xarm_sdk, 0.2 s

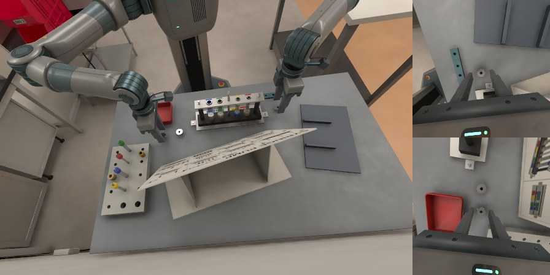R 579 -278 31, 0 0 -100, 97 -25 0, 44. L 629 194 37, 0 0 -100, 97 -25 0, 52. Camera 992 -161 659, -47 6 -88, 32 94 -10
right.set_servo_cartesian([579.4, -278.0, 31.3, 179.9, 0.2, 75.7])
right.set_gripper_position(294)
left.set_servo_cartesian([629.0, 193.6, 37.3, -179.7, -0.2, 75.6])
left.set_gripper_position(343)

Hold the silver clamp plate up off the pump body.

right.set_servo_cartesian([579.3, -278.0, 42.4, 179.9, 0.2, 75.7])
left.set_servo_cartesian([625.7, 175.9, 91.4, -179.8, -0.2, 75.6])
